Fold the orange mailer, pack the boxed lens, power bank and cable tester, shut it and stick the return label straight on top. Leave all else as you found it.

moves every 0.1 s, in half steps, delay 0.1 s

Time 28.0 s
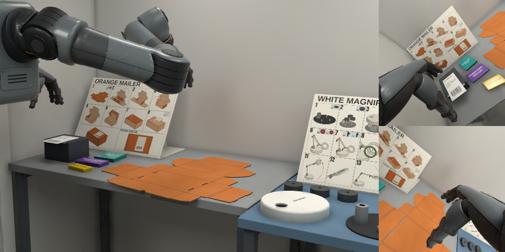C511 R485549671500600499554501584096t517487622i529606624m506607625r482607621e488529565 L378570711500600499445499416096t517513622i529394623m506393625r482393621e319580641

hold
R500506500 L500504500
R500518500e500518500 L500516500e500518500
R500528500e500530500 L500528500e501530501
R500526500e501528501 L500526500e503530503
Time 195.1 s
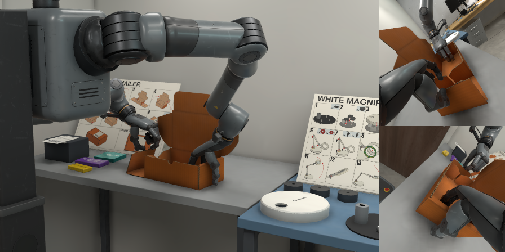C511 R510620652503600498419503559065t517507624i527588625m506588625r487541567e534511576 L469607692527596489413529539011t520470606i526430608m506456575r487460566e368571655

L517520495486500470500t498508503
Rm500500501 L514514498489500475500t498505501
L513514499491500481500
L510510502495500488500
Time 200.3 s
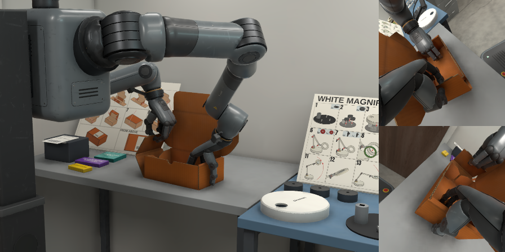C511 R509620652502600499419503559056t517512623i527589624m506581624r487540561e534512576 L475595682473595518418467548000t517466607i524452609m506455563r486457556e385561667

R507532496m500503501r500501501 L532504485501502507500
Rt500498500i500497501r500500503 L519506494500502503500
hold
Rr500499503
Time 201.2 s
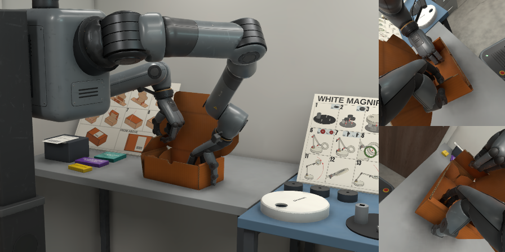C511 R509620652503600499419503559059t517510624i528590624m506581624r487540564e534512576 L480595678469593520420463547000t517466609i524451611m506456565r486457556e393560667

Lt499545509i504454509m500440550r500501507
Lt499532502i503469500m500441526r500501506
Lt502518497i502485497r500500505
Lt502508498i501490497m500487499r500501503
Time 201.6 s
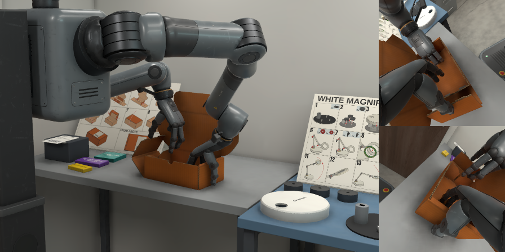C511 R510620652502600499419503559059t517510624i528590624m506581624r487540565e534512576 L480595678469593520420463548084t515505624i528403626m506406626r487459563e393560667

hold
hold
L491490511495508491500t500493501i499507501m500504500
L478476514491516481500t500487502i499514502m500509500
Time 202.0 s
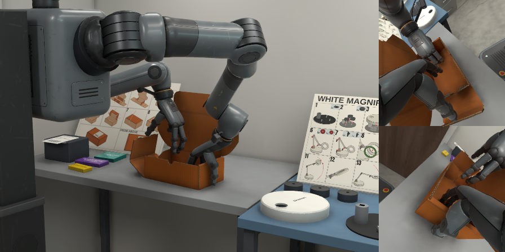C511 R510620652502600499419503559059t517510624i528590624m506581624r487540565e534512576 L480595678469593520420463548096t517513622i529394623m506393625r487460566e393560667

Rt500501500i500495501m500501501 L471472518489518475500t499483501i499515501m500512500
Rr500500501 L469472520486520475500t500487500i499511500m500512500
L469472520486520475500t500489500i499510500m500512500
L469474520486520475500t500492500i499511500m500512500
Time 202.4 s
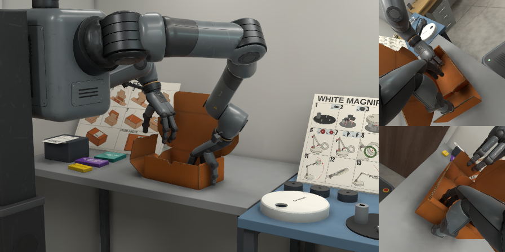C511 R509620652502600499419503559059t517510624i527589624m506581624r487540565e534512576 L474589681488598515423481560072t517496624i528410625m506405625r487460566e382561668

L462482526487516474500t500491500i499509500m500512500
L451490536489512473500i500504500m500505500e447514480
L438506548489506473500i500502500m500505500e442518471
L429522556487502471500t500495500i500504500
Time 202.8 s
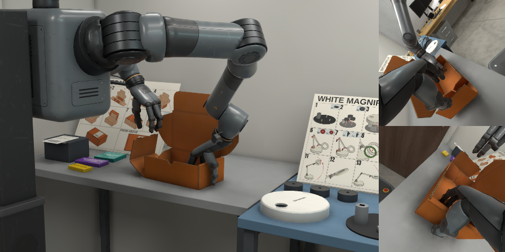C511 R509620652502600499419503559059t517510624i527589624m506581624r487540565e534512576 L465584686511599506429503570050t517486624i527421625m506419625r487460566e371563665

L436536552489500473500t499500500i500501500m500502500
L450546543490500477500t500496499i500503499m500503499
L470562530490500482500t500502500i500499500m500501500
L491572517492500488500i500499500
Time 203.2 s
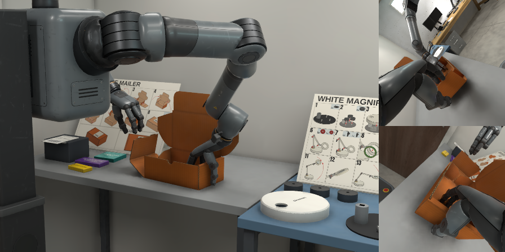C511 R509620652502600499419503559059t517510624i527589624m506581624r487540566e534512576 L451590696532595498432524569045t517483623i526423625m506421625r487460566e359567658

L500562508495500494500
L501548507494500497500
L503526506
hold
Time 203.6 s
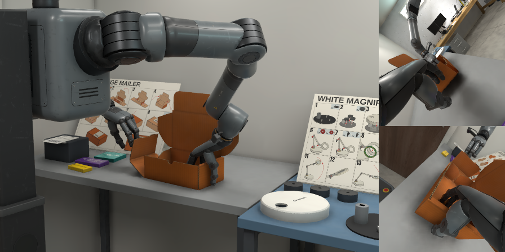C511 R509620652502600499419503559059t517510624i527589624m506581624r487540566e534512576 L449603697539592494434532568046t517485624i526422625m506422625r487460566e359570655

hold
hold
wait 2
L505502506
hold
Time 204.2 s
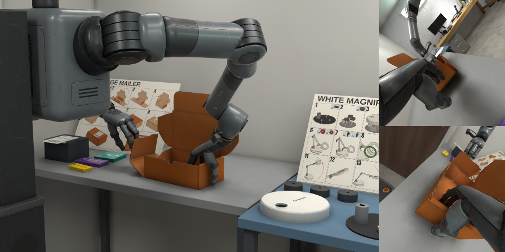C511 R509620652502600499419503559059t517510624i527589624m506581624r487540566e534512576 L449603697538592494434532568046t517485624i526422625m506422625r487460566e360570655

L504502504
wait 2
L517506495500498500500
L530508486
L536510483
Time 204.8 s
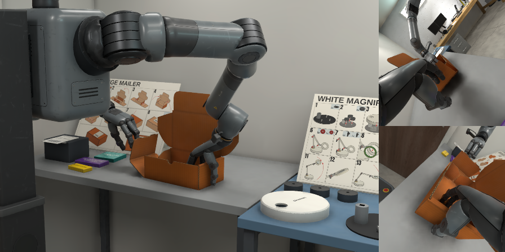C511 R509620652502600499419503559059t517510624i527589624m506581624r487540566e534512576 L450603697539592494434532568046t517485624i526422625m506422625r487460566e360570654

L536508483499500499500
L533506483496500496500
L533504483495500494500
L535500482495500494500
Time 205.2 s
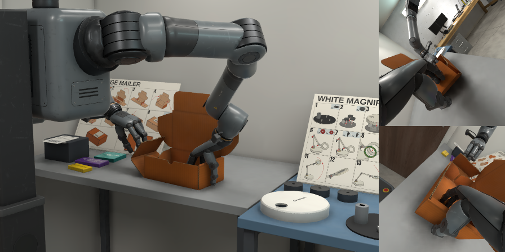C511 R509620652502600499419503559059t517510624i527589624m506581624r487540566e534512576 L457604692540591493434534567046t517485624i526423625m506422625r487460566e363572653

L535494482495500494500i500498500
L533492483493500493500
L532492485493500493500
L533496483496500493500
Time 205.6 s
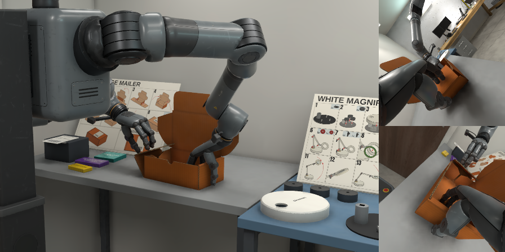C511 R509620652502600499419503559059t517510624i527589624m506581624r487540566e534512576 L464602687545589489436540566047t517485624i526422625m506422625r487460566e366573652

L535500482496500493500
L535506482
L536510483
L535512482504500507500t500499500
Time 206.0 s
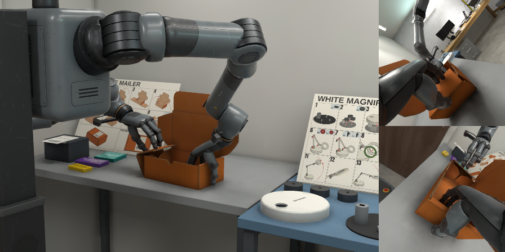C511 R509620652502600499419503559059t517510624i527589624m506581624r487540566e534512576 L471601682549586487438545565048t517486624i526421625m506422625r487460566e369575650

L533512483509500516500
L530510486516498523500
L526510490520498528500t500498500i500501500
L519510494521500529500
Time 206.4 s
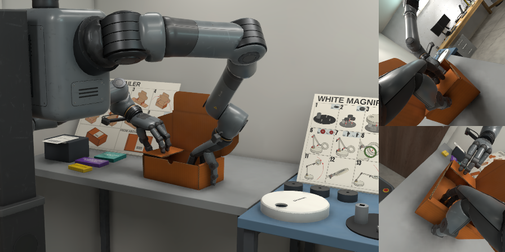C511 R509620652502600499419503559059t517510624i527589624m506581624r487540566e534512576 L477603678539592493434533567048t517486624i527420625m506422625r487460566e372575651

L513512496521500529500
L511514501521500529500i500501500
L511518501521500529500t500496500
L508522500520500528500
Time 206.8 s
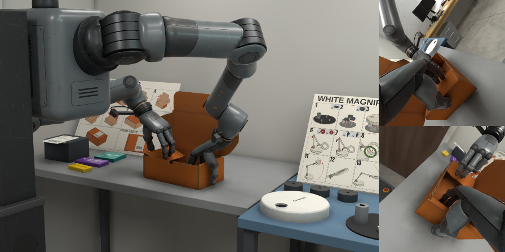C511 R509620652502600499419503559058t517510624i527589624m506581624r487540566e534512576 L479604677518598509429506570049t517487624i526421625m506422625r487460566e376572656

L508524500518500526500t500495500
L507518502510500518500
Lt500495500
Lt500494500
